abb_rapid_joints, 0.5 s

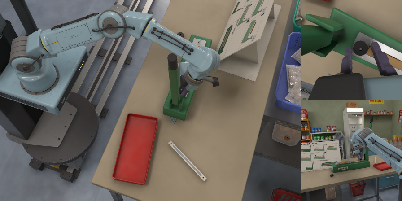R joints -24 59 -40 54 -16 111 100, 673 59 93, -27 -21 -94, -60 80 -1, 37. Torso joints 457. Base. Camera 823 -599 1329, -18 42 -89, 94 34 -3
MoveAbsJ [-24.0,58.8,-40.5,53.7,-15.8,111.5,99.8], vmax, fine, tool0;
g_MoveTo 37.3;
Set_torso [456.8];
Set_base [0.0,0.0,0.0];

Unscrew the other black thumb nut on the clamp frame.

MoveAbsJ [-23.4,59.3,-42.1,53.5,-13.3,115.6,108.0], vmax, fine, tool0;
g_MoveTo 22.5;
Set_base [0.0,0.1,0.0];
